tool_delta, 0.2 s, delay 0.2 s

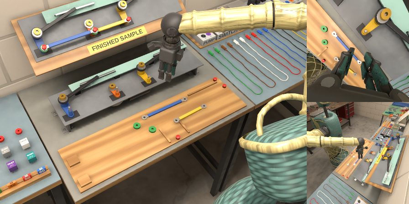R 82 956 1002, -4 100 1, 41 1 91, 30. Camera 1120, 2 75 66, 100 -3 0

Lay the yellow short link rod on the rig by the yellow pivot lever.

R420481524503500429500
